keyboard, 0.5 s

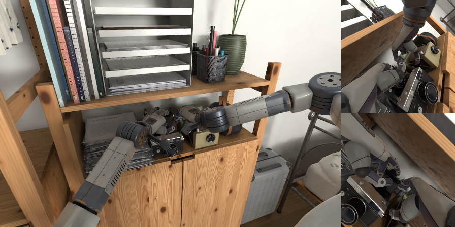R 49 408 699, -18 86 48, -49 -50 72, 47, tips 15 16 124, 24 78 125, 6 78 125, -10 40 66, -22 39 59. L -44 414 654, 8 83 56, -42 53 -73, 4, tips 60 -84 79, 22 -68 129, 4 -139 114, -17 -140 103, -39 -126 82. Base. Camera 520, 0 45 89, 100 0 0

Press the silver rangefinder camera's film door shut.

R> a1 f40 s1 x1 L> a4 f20 s5
